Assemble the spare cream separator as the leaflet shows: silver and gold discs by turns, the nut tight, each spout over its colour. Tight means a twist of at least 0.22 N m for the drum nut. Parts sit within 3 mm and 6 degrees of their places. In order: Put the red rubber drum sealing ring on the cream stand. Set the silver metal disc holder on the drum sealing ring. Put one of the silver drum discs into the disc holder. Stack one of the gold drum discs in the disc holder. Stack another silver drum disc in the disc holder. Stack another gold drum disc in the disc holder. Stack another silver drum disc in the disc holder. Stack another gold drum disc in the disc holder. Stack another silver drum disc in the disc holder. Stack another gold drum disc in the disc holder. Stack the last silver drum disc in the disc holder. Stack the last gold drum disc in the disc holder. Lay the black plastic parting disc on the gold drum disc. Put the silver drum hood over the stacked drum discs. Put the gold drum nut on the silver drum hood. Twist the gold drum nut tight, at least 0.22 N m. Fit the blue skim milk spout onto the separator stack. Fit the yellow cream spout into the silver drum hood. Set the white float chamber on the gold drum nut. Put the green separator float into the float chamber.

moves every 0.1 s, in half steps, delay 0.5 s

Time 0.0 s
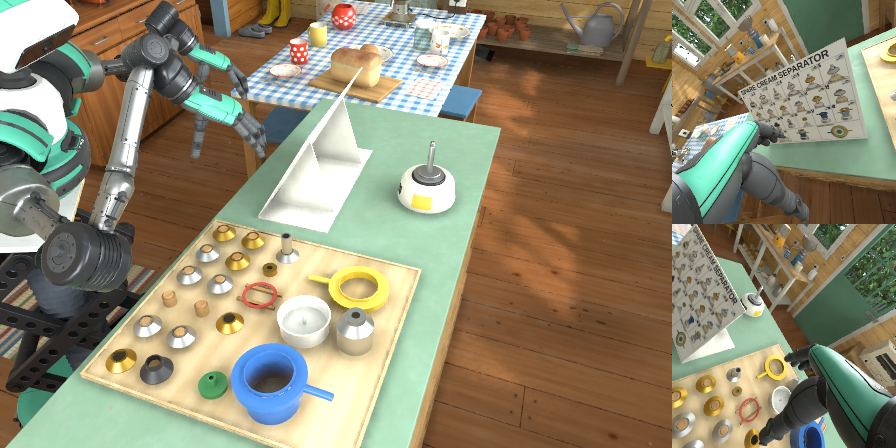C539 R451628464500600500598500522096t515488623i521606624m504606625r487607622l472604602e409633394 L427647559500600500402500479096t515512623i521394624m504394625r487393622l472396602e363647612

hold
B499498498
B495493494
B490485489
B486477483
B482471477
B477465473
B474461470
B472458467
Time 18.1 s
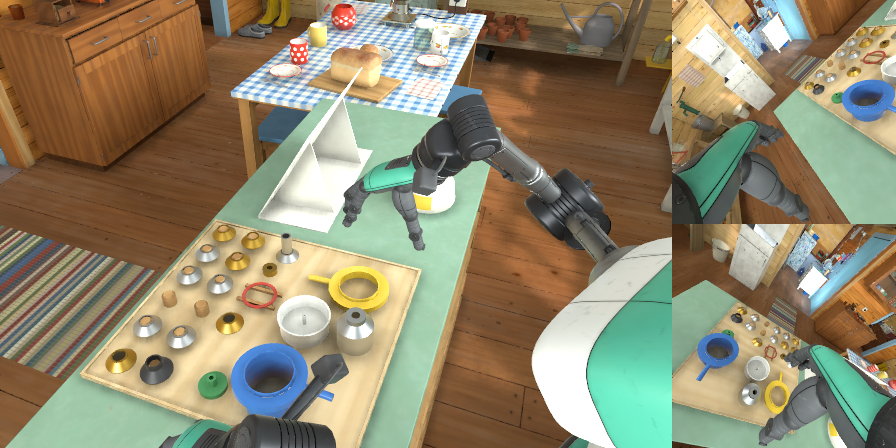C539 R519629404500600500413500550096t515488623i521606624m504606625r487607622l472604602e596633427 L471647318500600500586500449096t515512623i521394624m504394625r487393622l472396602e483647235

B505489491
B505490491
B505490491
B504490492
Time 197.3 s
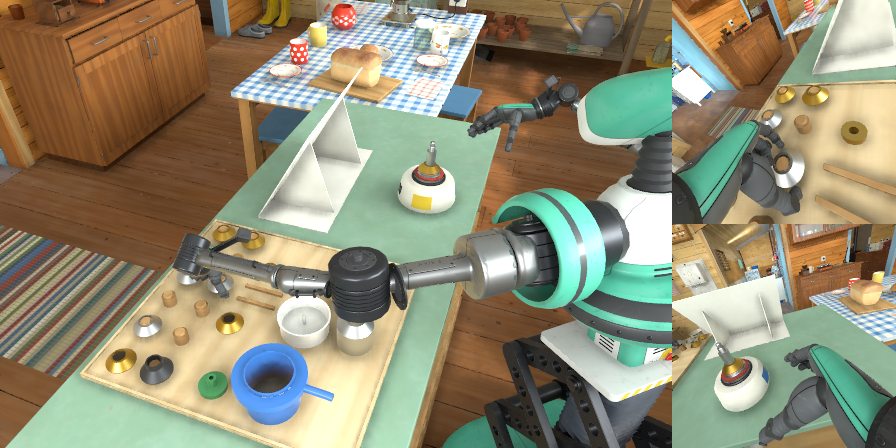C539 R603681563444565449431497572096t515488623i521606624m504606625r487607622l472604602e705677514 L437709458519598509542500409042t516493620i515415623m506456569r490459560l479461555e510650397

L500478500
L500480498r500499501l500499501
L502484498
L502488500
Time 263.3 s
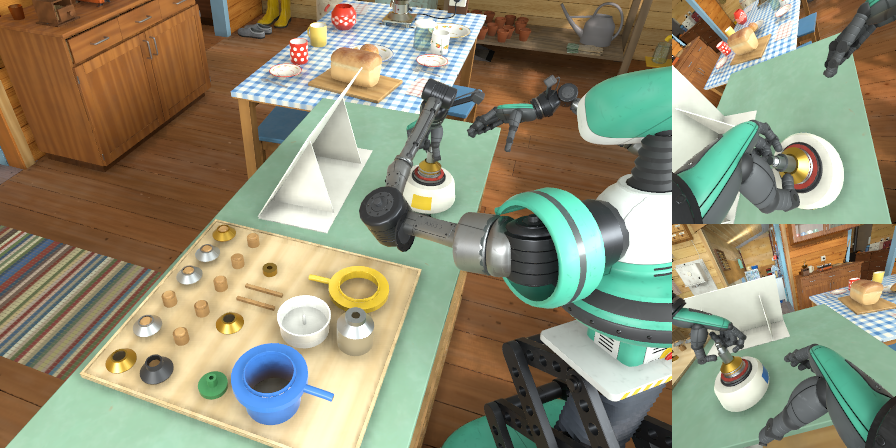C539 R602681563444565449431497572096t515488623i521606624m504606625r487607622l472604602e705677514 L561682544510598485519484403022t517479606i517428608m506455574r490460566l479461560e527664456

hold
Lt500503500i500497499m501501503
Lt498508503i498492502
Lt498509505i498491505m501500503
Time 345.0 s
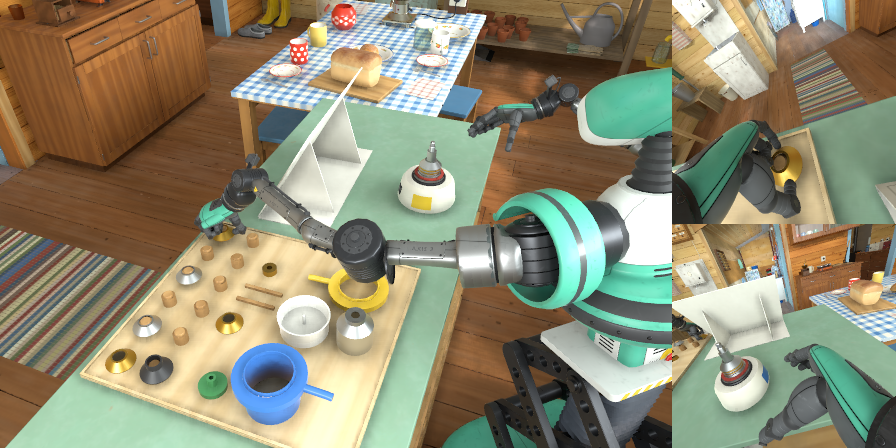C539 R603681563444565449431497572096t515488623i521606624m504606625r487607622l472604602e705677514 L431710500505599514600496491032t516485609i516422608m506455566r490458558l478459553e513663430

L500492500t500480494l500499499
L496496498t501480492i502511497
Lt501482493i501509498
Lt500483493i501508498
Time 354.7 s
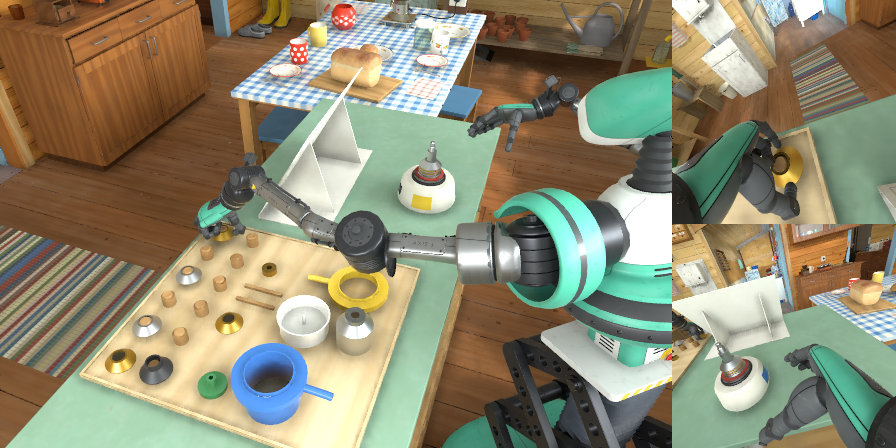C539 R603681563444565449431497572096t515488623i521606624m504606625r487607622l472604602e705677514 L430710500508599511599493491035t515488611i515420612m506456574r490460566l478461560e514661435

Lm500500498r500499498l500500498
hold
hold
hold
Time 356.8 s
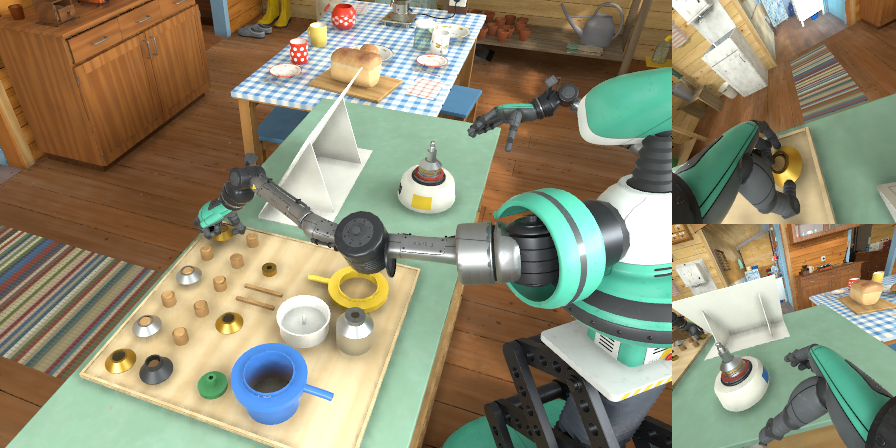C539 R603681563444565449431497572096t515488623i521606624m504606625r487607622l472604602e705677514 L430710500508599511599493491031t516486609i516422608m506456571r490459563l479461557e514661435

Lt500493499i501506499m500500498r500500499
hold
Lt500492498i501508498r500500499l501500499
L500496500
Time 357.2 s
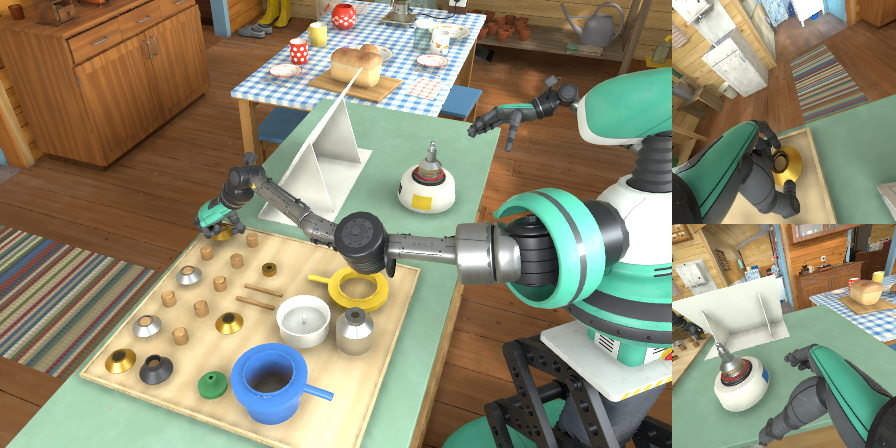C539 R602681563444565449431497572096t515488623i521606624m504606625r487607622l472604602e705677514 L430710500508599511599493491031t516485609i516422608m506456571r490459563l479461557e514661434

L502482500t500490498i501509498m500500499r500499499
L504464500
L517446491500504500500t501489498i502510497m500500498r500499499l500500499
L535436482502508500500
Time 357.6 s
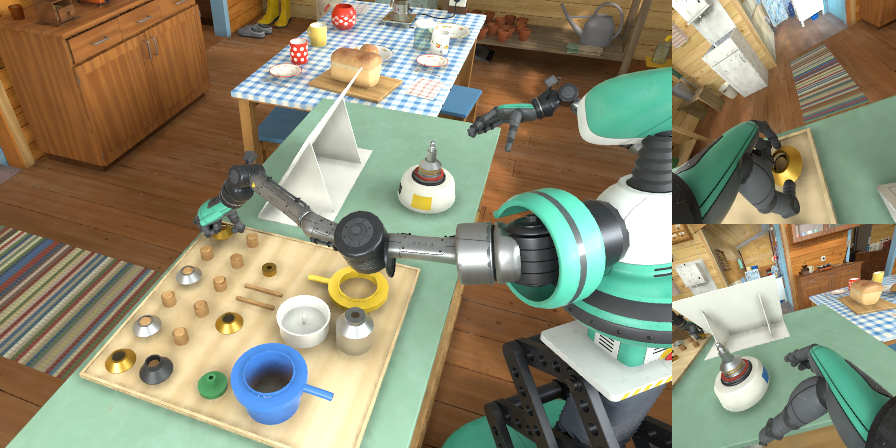C539 R602681563444565449431497572096t515488623i521606624m504606625r487607622l472604602e705677514 L430709500508599511599493491031t515485609i516422608m506456569r490459562l478460556e514661434

L558434468502512500500t501488498i501512497r500500498e479486399
L580436461500518498500t501487497l500499499e485474387
L591440458498520496500t501486497i501513497m500499499e493464390
L596440462500522496500
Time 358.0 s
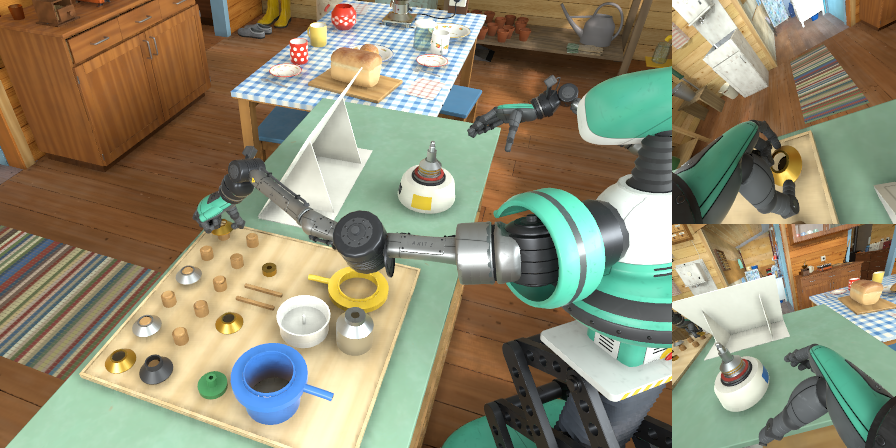C539 R602681563444565449431497572096t515488623i521606624m504606625r487607622l472604602e705677514 L431704500508599511599493491031t515485609i516422608m506456568r490458561l479460555e513660434

L602452465500524498500t501485496i502514495r499499499l500500499
L608468467500526498500
L612480471500526496500t502483496i503515495m500500499
L615482476500528494500
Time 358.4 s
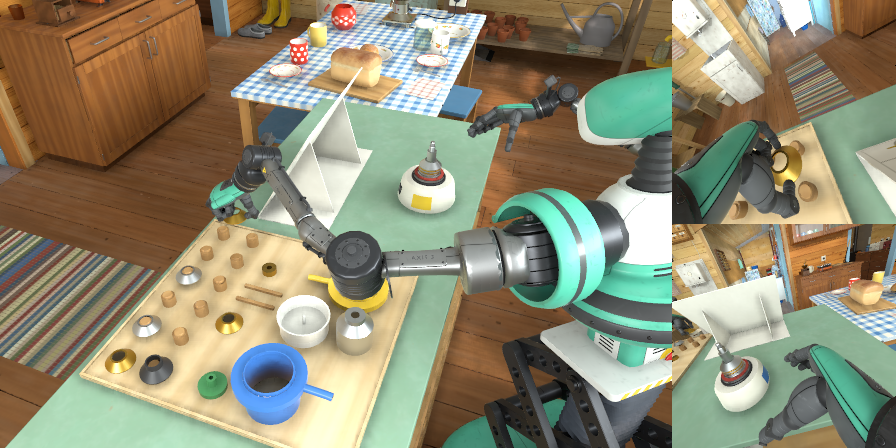C539 R602681563444565449431497572096t515488623i521606624m504606625r487607622l472604602e705677514 L441693495507599511598494483031t515485609i516422608m506456567r490458559l479460554e510657415

L617484484500530496500t502482495i503516494m500500498r500500499
L618484492500530496500
L616484500500530496500t502481495i502517494r500500498l500499499
L615484510500532496500
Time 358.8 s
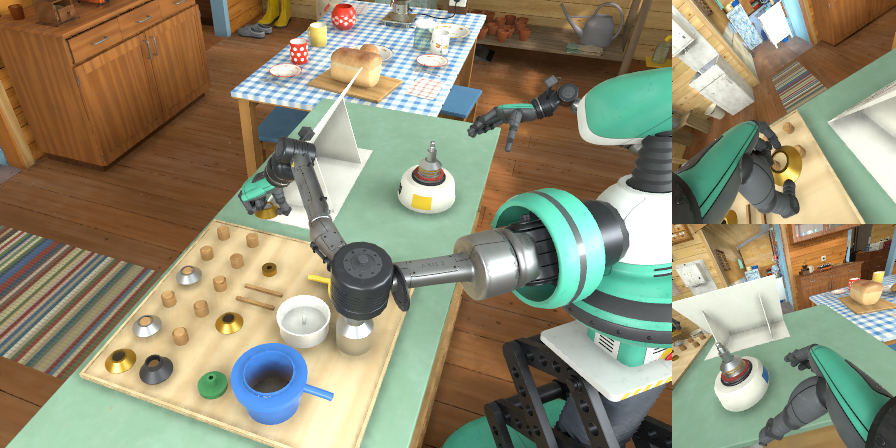C539 R603681563444565449431497572096t515488623i521606624m504606625r487607622l472604602e705677514 L462683487508599509594495468031t515485609i516423608m506455566r490458558l478459553e511646395

L614484523500532496500e496512504
L612484531500532498500
L609484541500532498500
L603484549500532498500
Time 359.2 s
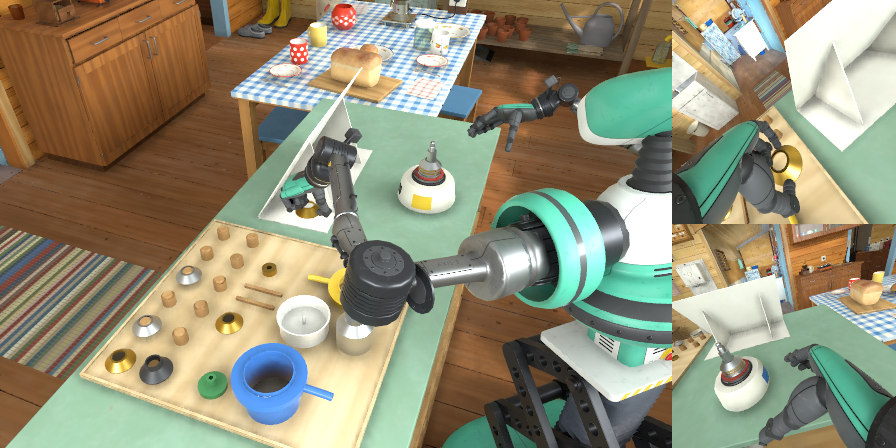C539 R603681563444565449431497572096t515488623i521606624m504606625r487607622l472604602e705677514 L488679483511599506585494447031t515485609i517423608m506455564r490458557l478459552e516635383

L598484560500532498500
L595484568500530498500
L589484576500530498500
L583484581500528498500e497564633
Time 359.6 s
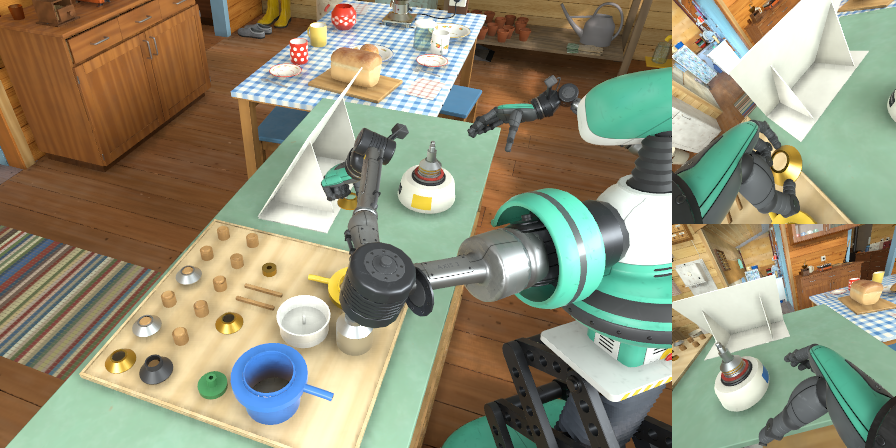C539 R603681563444565449431497572096t515488623i521606624m504606625r487607622l472604602e705677514 L511676488513599504571493430030t515485609i516423608m506455564r490458556l478458551e516636383

L578486587500528500500e509546632
L574486589500526500500e520530627
L568488594500526500500
L564486596502524500500
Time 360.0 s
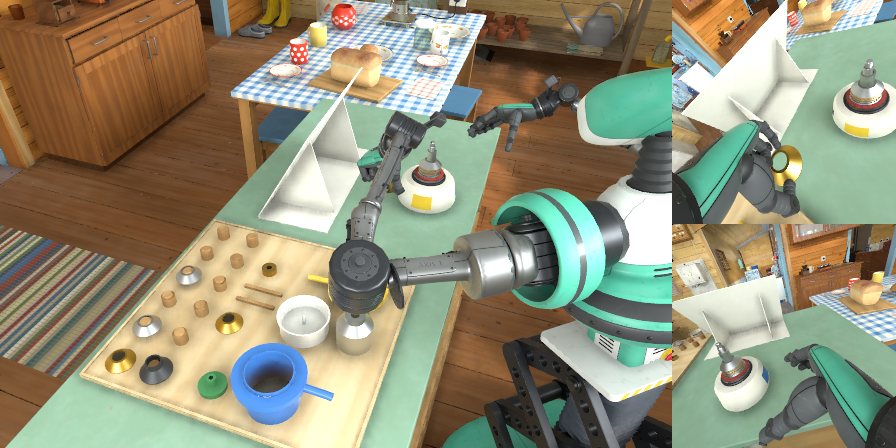C539 R603681563444565449431497572096t515488623i521606624m504606625r487607622l472604602e705677514 L529673498514599501556493418030t515485609i516423608m506455564r490458556l478458551e510648399

L559488598502524500500
L552490597500522500500
L542502583494518498500
L528516560486512495500
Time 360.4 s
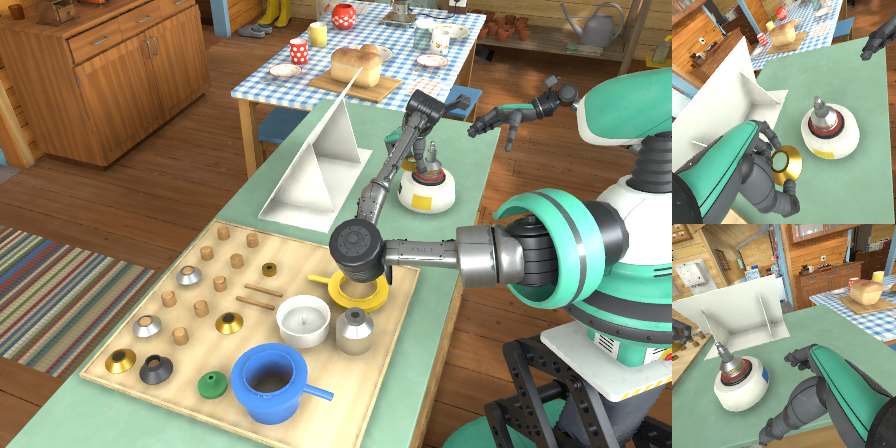C539 R602681563444565449431497572096t515488623i521606624m504606625r487607622l472604602e705677514 L547670518514599496537491407030t515485609i516423608m506455564r490458556l478458551e511659427

L512532533476506494500
L503540512470500494500
L498540502472500496500
L498530500478500495500
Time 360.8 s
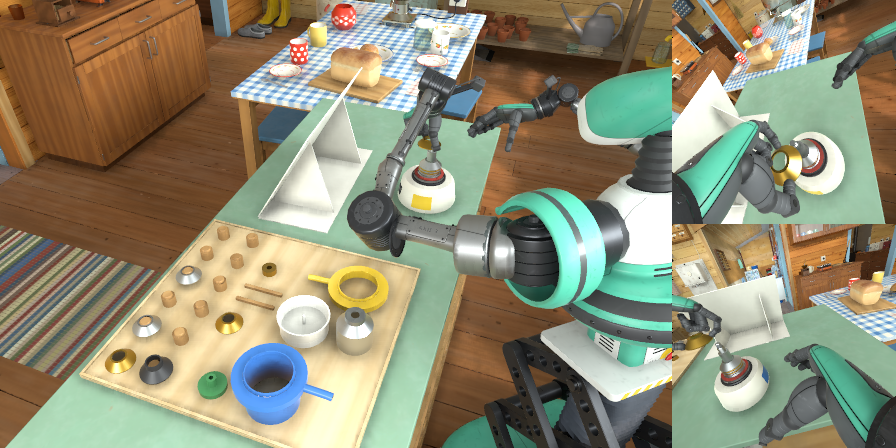C539 R603681563444565449431497572096t515488623i521606624m504606625r487607622l472604602e705677514 L559668537514599493520490403030t515485609i516423608m506455564r490458556l478458551e521660449

L500520500484500497500
L500512500
L500504500498500500500
hold
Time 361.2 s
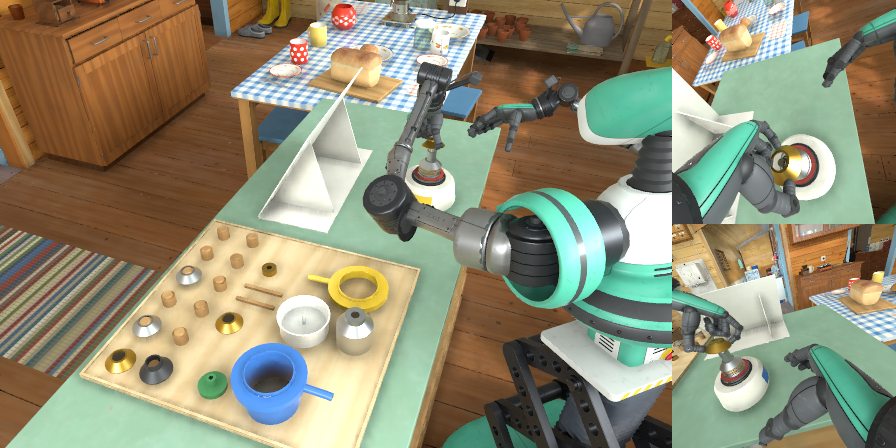C539 R603681563444565449431497572096t515488623i521606624m504606625r487607622l472604602e705677514 L562674543517595474516471406030t515484609i516423608m506455564r490458556l478458551e529658460

hold
L500502498504498498500
L500504498506498496500
L498506498
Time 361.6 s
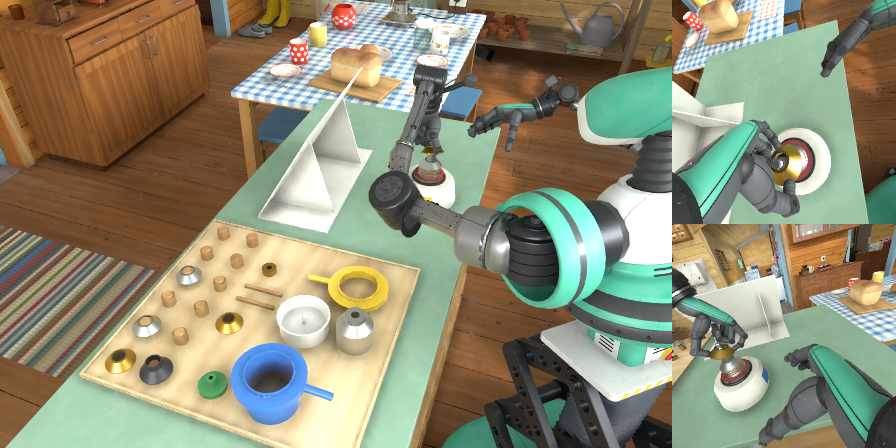C539 R603681563444565449431497572096t515488623i521606624m504606625r487607622l472604602e705677514 L562678543518592465515462409030t515484609i516423608m506455564r490458556l478458551e532658464

L500506500502500498500
L500508500
L500506500
L500504498504500500500
L502502496508500501500
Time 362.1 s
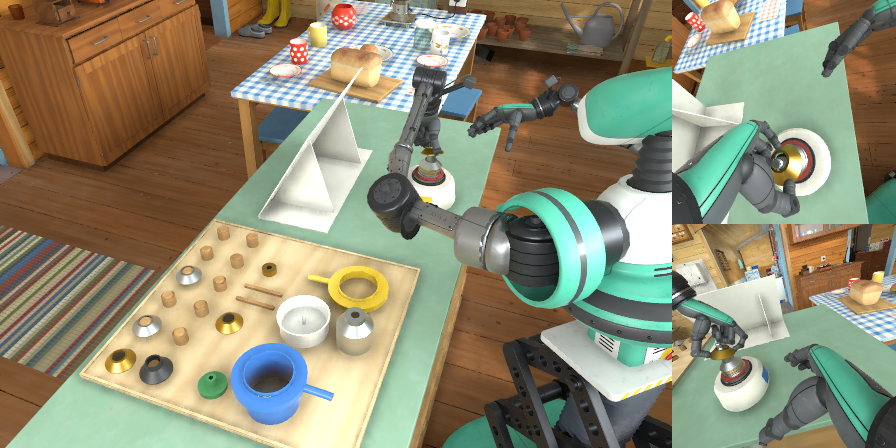C539 R603681563444565449431497572096t515488623i521606624m504606625r487607622l472604602e705677514 L562679543520592466515463408030t515484609i516423608m506455564r490458556l478458551e531659462

L502502494516500503500
L502502496522500503500
L500504496522500505500e476512468
L502504498522500505500
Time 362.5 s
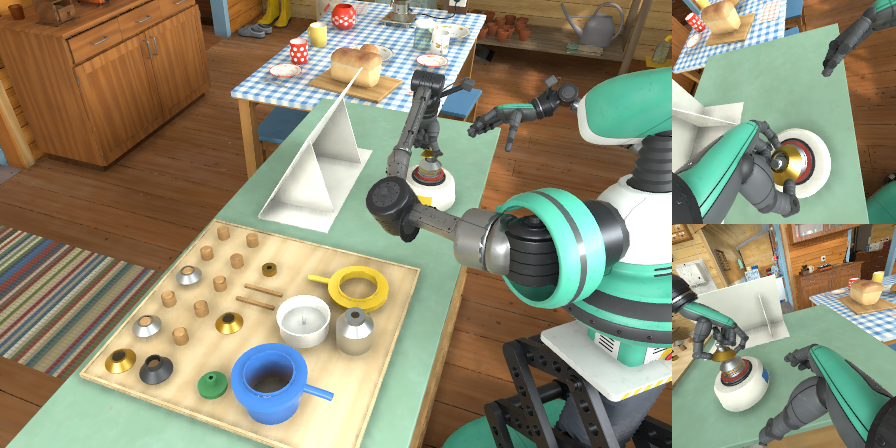C539 R603681563444565449431497572096t515488623i521606624m504606625r487607622l472604602e705677514 L562680543521592467515464408030t515484609i516423608m506455564r490458556l478458551e530660462

L502506500522500505500
L502506498520500503500
L502506498516500503500
L504508498510502501500
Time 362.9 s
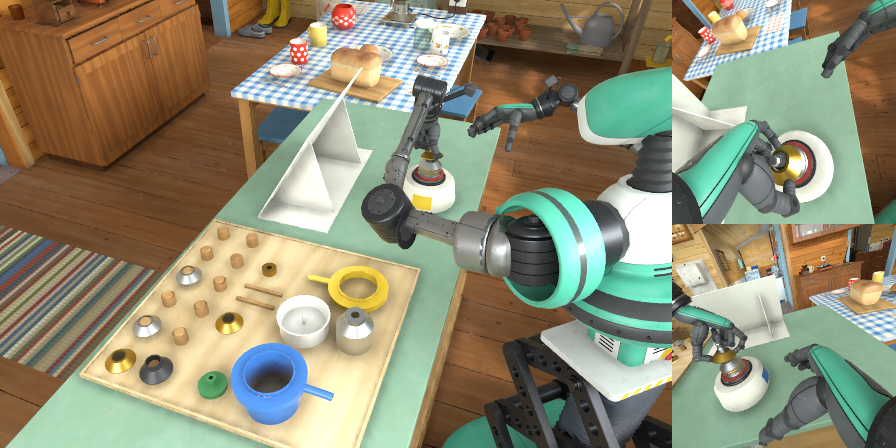C539 R603681563444565449431497572096t515488623i521606624m504606625r487607622l472604602e705677514 L562681542519595477515474405030t515484609i516423608m506455563r490458556l478458551e527663458

L504508498506502502500
hold
L502500500500500500500
hold
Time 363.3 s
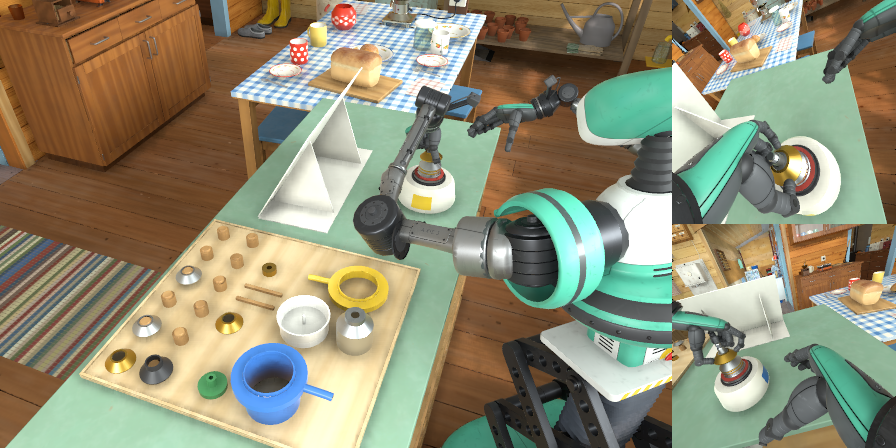C539 R602681563444565449431497572096t515488623i521606624m504606625r487607622l472604602e705677515 L562682543517598492516490402030t515484609i516423608m506455563r490458556l478458551e523665452

hold
L502502498500500498500
L502502498502500494500
L502504498503500488500
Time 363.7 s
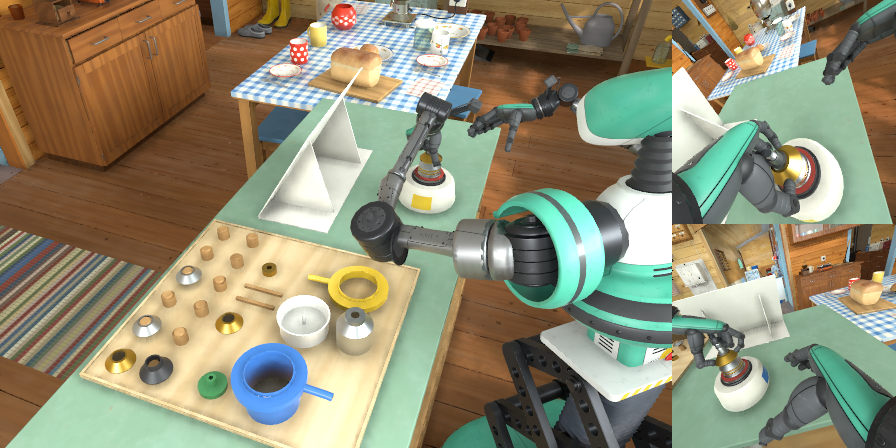C539 R602681563444565449431497572096t515488623i521606624m504606625r487607622l472604602e705677514 L562683543516599498516495401030t516484609i516423608m506455563r490458556l478458551e522667449

L500508498503500482500
L500516498503500482500
L500522498501500488500
L502522498500500494500
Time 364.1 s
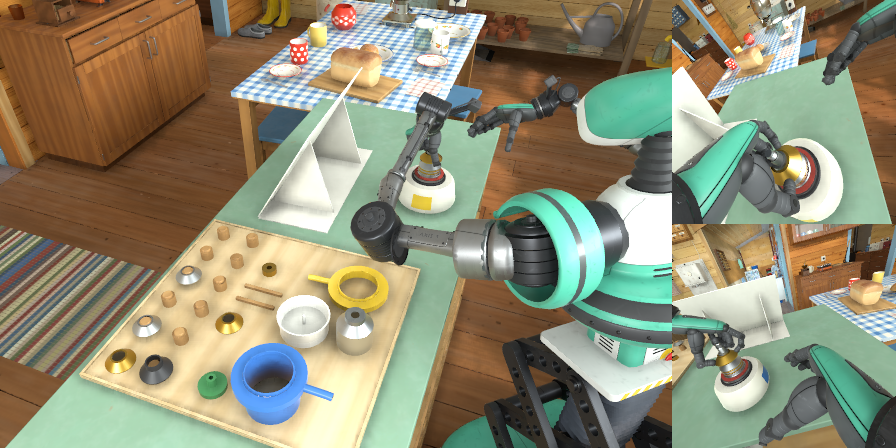C539 R602681563444565449431497572096t515488623i521606624m504606625r487607622l472604602e705677514 L562683543517599498516495401030t516484609i516423608m506455563r490458556l478458551e522667449

Lt500480494m500500501r500499499l501500499
hold
hold
hold
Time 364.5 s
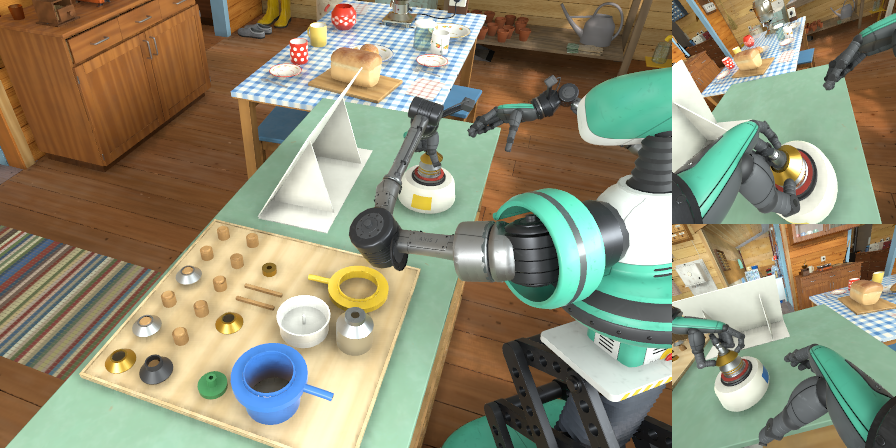C539 R603681563444565449431497572096t515488623i521606624m504606625r487607622l472604602e705677514 L562683543526597500515496401030t516484609i516423608m506455562r490458556l478458551e522669447

Lt499484496i502514496
Lt499494499i500506499m500500501
Lt500501500i500500501
Lt500501502i500499500
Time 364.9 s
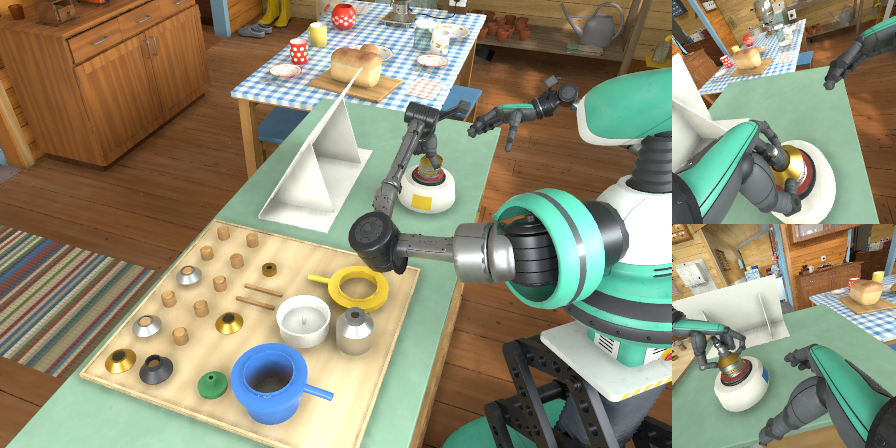C539 R602681563444565449431497572096t515488623i521606624m504606625r487607622l472604602e705677514 L562685543530595500515496401031t518484609i516423608m506454561r490457556l478458551e522670446

Lt499502503i500498500
Lt499503505i500498502
Lt500503504i499497504m500501501r500501501l500500501
Lt500501502m500501502
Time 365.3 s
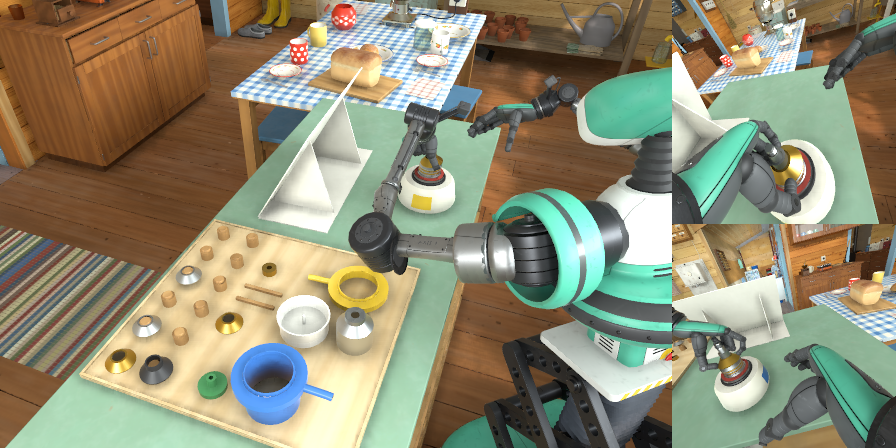C539 R602681563444565449431497572096t515488623i521606624m504606625r487607622l472604602e705677514 L562685543530595500515495401031t517485609i516423608m506454561r490457556l478458551e522670446

L502498500t501499498r500500501
L502482500
L502460500t500499498
L502432500500500500500
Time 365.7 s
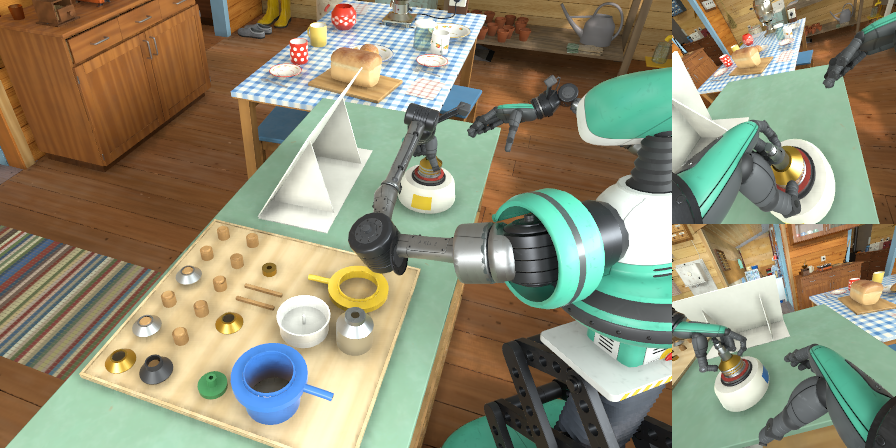C539 R602681563444565449431497572096t515488623i521606624m504606625r487607622l472604602e705677514 L562686543530595500515495401036t517487613i516420610m506454561r490457556l478458551e522671445

L498420496t499500500m500500502r500501502l500501501
L482434473500494500500t499501500m500501506r500500503l501502504
L462462444500486502500t498501499m500500506r500502505l500501504
L445492421498480502500m500500506r500501504l501502504e461488420
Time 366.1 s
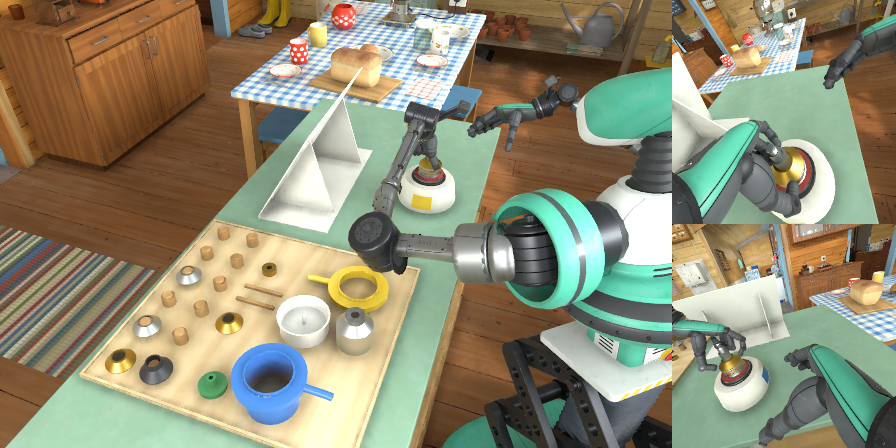C539 R602681563444565449431497572096t515488623i521606624m504606625r487607622l472604602e705677514 L562684543530595500515495401035t518487612i515418612m506455563r490457557l478458551e522670446

L436508410498478502500t499501500m500501505r500500503l501502503
L432516406498476504500m500501504r500500502l501501503
L430522406496476504500r500500502
L426520411496476502500m500500502r500500502
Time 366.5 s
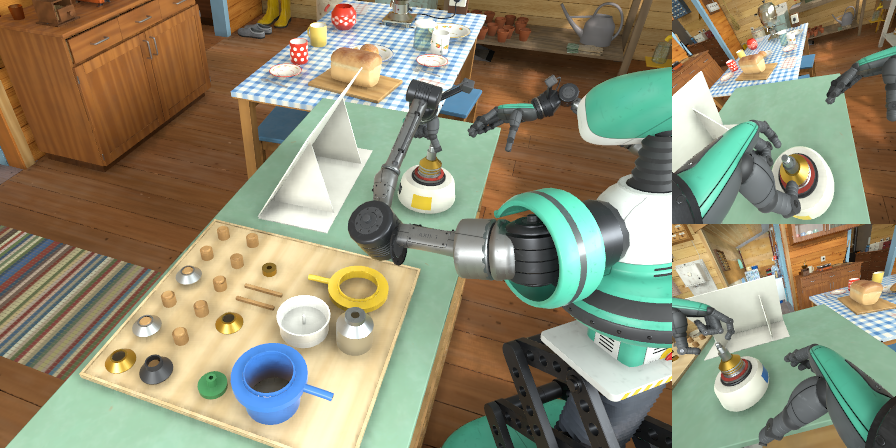C539 R603681563444565449431497572096t515488623i521606624m504606625r487607622l472604602e705677514 L560670540530595501518495402035t517487612i515418612m506456567r490458559l478460554e521665448

L422520413496476502500r500500502l500500501
L418520415496476502500
L416520417496476502500r500501501
L415518421496474502500
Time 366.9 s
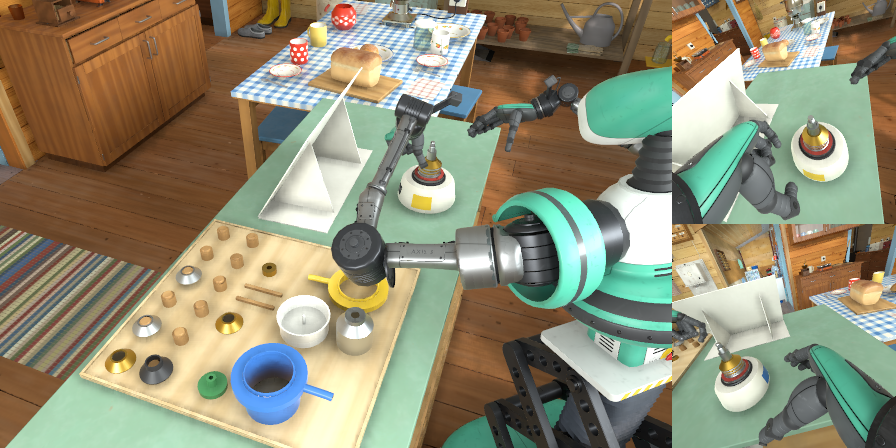C539 R602681563444565449431497572096t515488623i521606624m504606625r487607622l472604602e705677514 L547672522527596505534496406036t515488612i515418612m506457573r490459563l479461558e513663428

L413518426496474504500e538400405
L409520430496474504500e541422425
L405520432498474502500
L403520434496474502500
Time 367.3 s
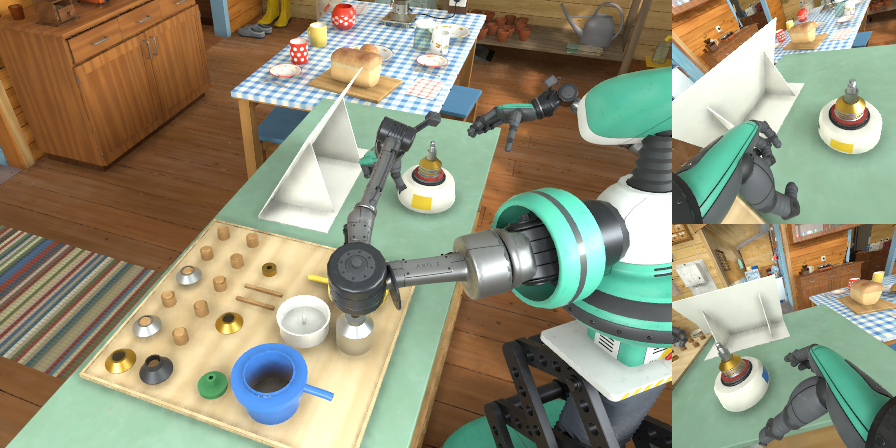C539 R602681563444565449431497572096t515488623i521606624m504606625r487607622l472604602e705677514 L531676505524597508550495413036t515488612i515418612m506457575r490459565l479461559e510653402

L402518438496474502500
L400520442496474502500
L398520447496474504500
L397522451496474504500
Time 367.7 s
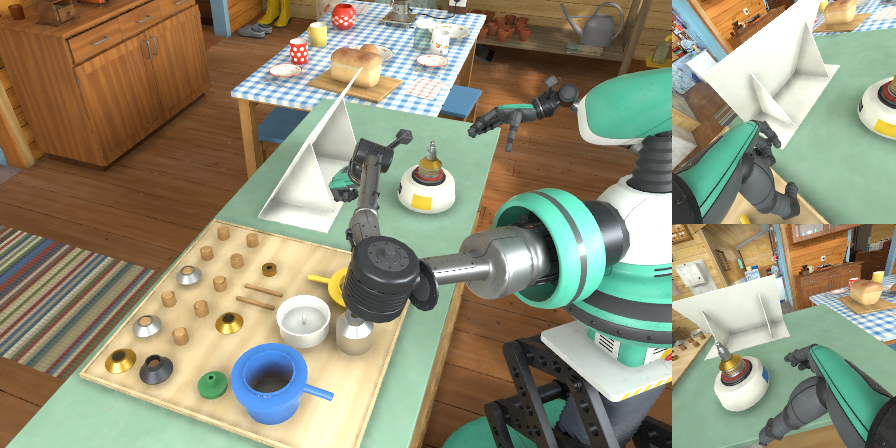C539 R603681563444565449431497572096t515488623i521606624m504606625r487607622l472604602e705677514 L512681490520597510565494424036t515488612i515418612m506457575r490460566l479461559e517632382

L395520455496474502500
L393520459496474502500
L393520463496474502500
L392520467496474502500
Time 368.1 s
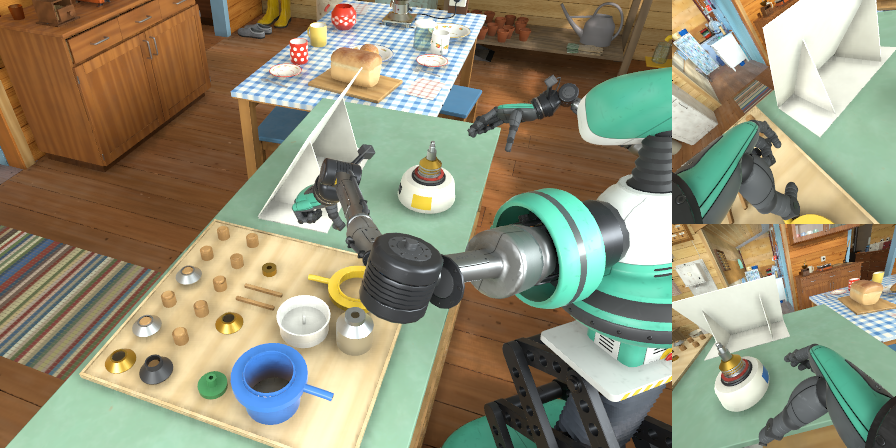C539 R603681563444565449431497572096t515488623i521606624m504606625r487607622l472604602e705677514 L491685478518598512578494438036t515488612i515418612m506457575r490460566l479461559e523624375

L390520473496474502500
L388518477496476504500
L386520479496476504500
L387518485496476502500
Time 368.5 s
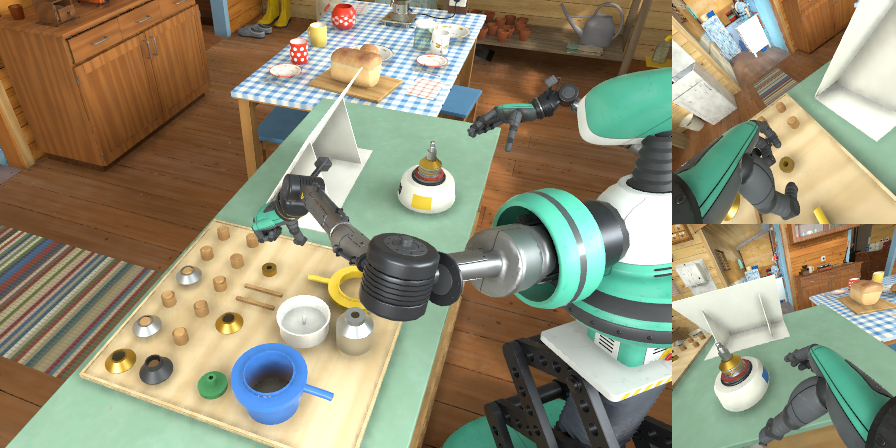C539 R603681563444565449431497572096t515488623i521606624m504606625r487607622l472604602e705677514 L469689469514598512588493453036t515488612i515418612m506456575r490460566l479461559e522625376

L387518487496474502500
L391518491496476502500
L401518494496478502500
L436524498496486502500
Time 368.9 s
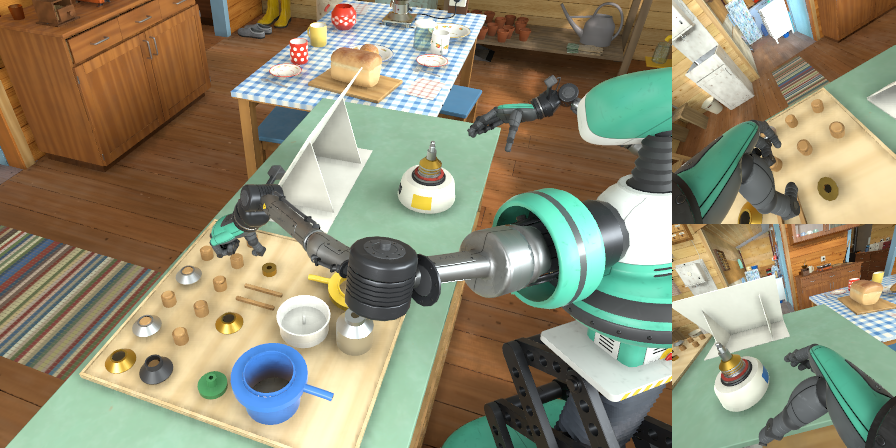C539 R603681563444565449431497572096t515488623i521606624m504606625r487607622l472604602e705677514 L449693464512599512594493467036t515488612i515418612m506456575r490460566l479461559e517631382

L470528502498492502500
L488518501
hold
hold
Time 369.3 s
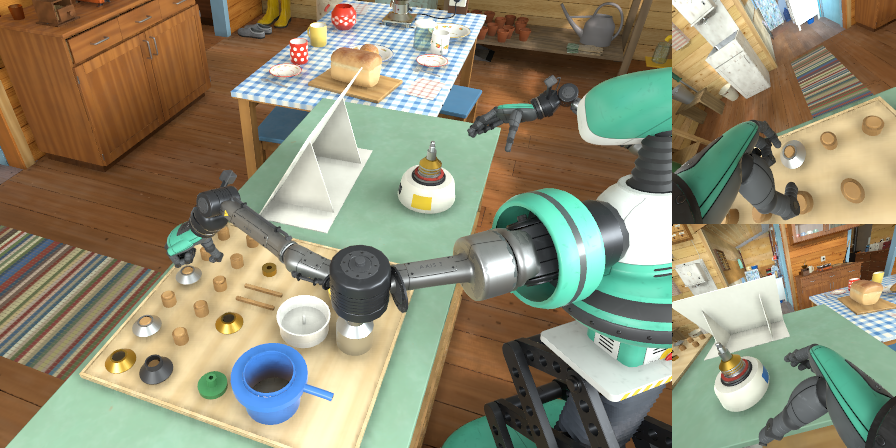C539 R602681563444565449431497572096t515488623i521606624m504606625r487607622l472604602e705677514 L423697461509599512599492486036t515488612i515418612m506456575r490460566l479461559e511649396

hold
hold
L505512508
L505524514
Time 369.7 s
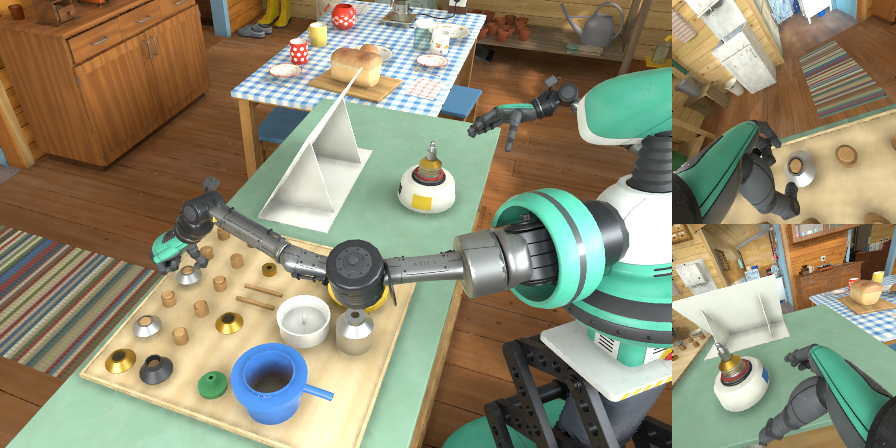C539 R603681563444565449431497572096t515488623i521606624m504606625r487607622l472604602e705677514 L416701461508599511599493491036t515488612i515418612m506456575r490460566l479461559e510657409

L505534516
L503534510
L502530504
L500522502
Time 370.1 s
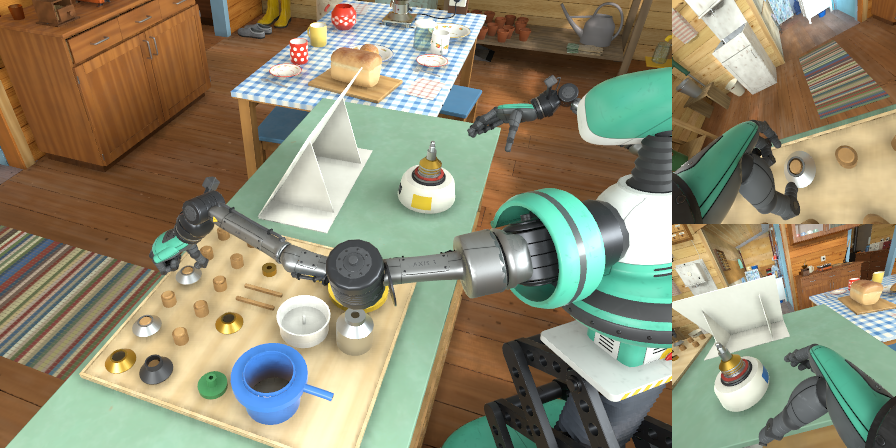C539 R603681563444565449431497572096t515488623i521606624m504606625r487607622l472604602e705677514 L416701461508599511599493491036t515488612i515418612m506456575r490460566l479461559e510657409

L500512500
L500506500
hold
hold
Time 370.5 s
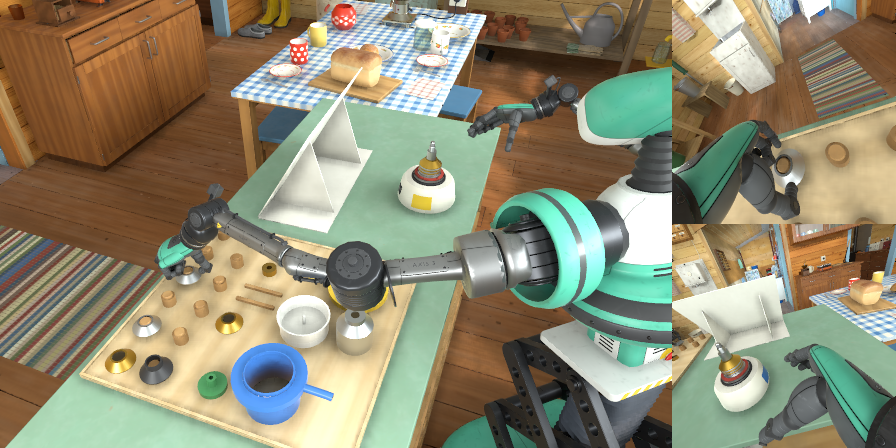C539 R602681563444565449431497572096t515488623i521606624m504606625r487607622l472604602e705677514 L417708464508599511599493491036t515488612i515418612m506456575r490460566l479461559e510659410

Lm501500501
hold
hold
Li501505495m500500501
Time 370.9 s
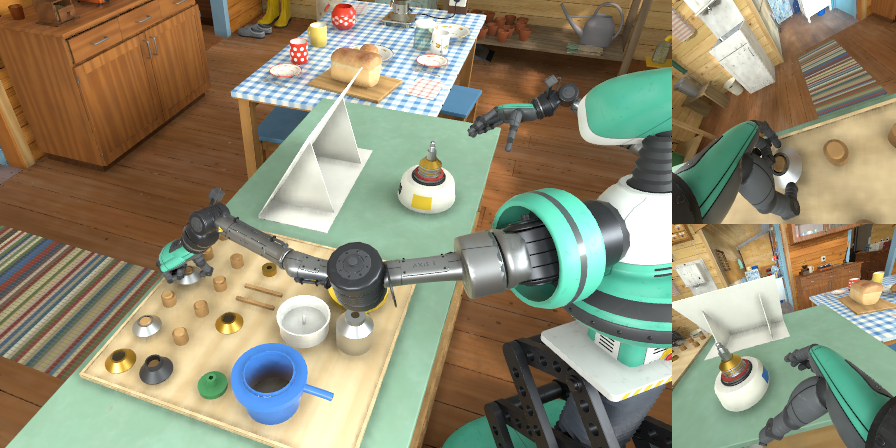C539 R603681563444565449431497572096t515488623i521606624m504606625r487607622l472604602e705677514 L417710464508599511599493491036t515488612i515418612m506457574r490460566l479461559e510660411

hold
Li501505496
Li501504499
Lt500496499i500503499
Lt500493499i500505499m500500499r500500499l500499499
Lt500492498m500500498r500500497l501499498
Li501506499m500500497
Lm500500497r500500497l500500498
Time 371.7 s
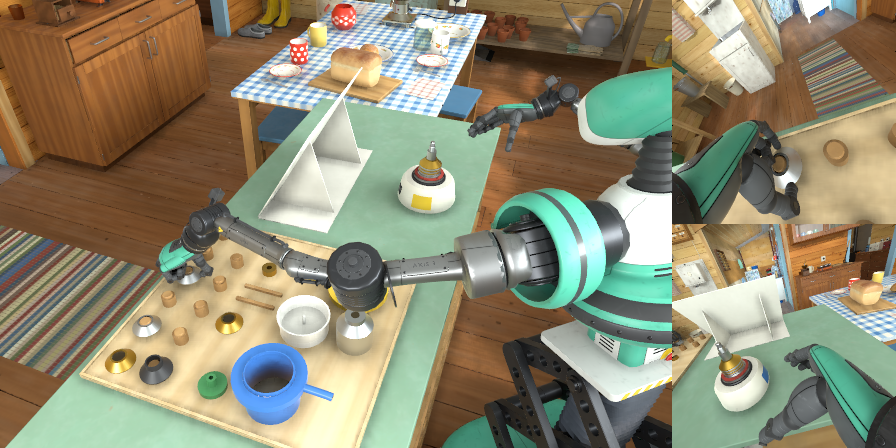C539 R603681563444565449431497572096t515488623i521606624m504606625r487607622l472604602e705677514 L417710464508599511599493491034t515488612i516423608m507456574r490460566l479461559e510660411

Lt500493499i501506498r500499498
Lt500492499i501507498m500500498l500500498
hold
Lt500490499i501508498r500500499
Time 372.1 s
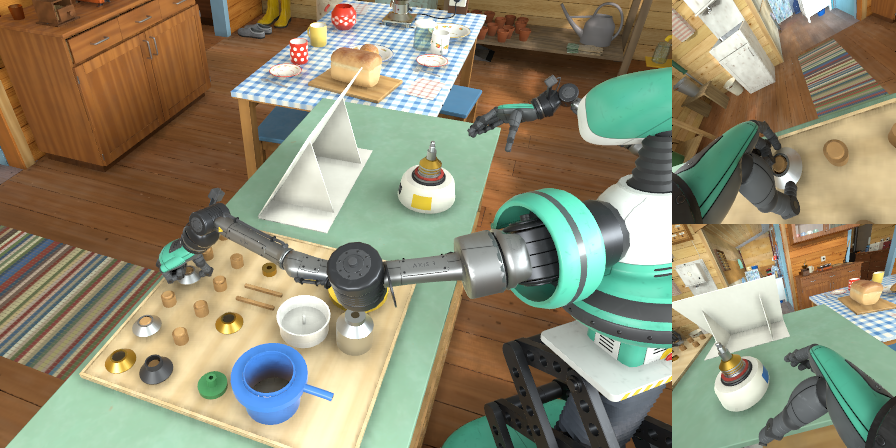C539 R603681563444565449431497572096t515488623i521606624m504606625r487607622l472604602e705677514 L417710464508599511599493491032t515487611i516424607m507457573r490460565l479461558e510660411

hold
Lt500489498i501510497m500500499r500500499l500499499
hold
Lt501487498i502511497m500499498r500499499
hold
L500500500t501486497i502512496r500500499l500500499
hold
